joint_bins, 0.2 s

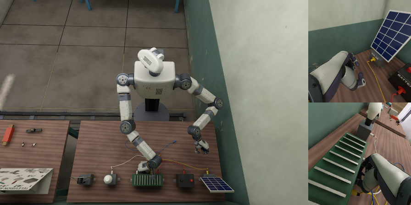R joints 64 -2 -73 43 29 -97 141, 677 -73 33, 25 9 -96, -3 -99 -10, 0, tips 18 35 106, 19 55 109, 7 45 63, -10 43 55, -22 42 51. L joints 28 57 -38 119 13 -94 130, 552 367 148, 57 -12 -82, -20 -98 0, 11, tips 17 -28 106, 18 -66 108, 7 -43 74, -10 -40 66, -22 -39 59. Torso joints 721. Base. Camera 735 -45 1518, -41 3 -91, 1 100 4

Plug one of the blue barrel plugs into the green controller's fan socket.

130 132 119 137 137 126 134 0 128 128 128 128 128 128 128 128 128 128 128 128 128 128 128 127 129 128 129 128 128 129 31 128 128 128 128 128 128 128 128 128 128 128 128 128 128 128 129 128 128 128
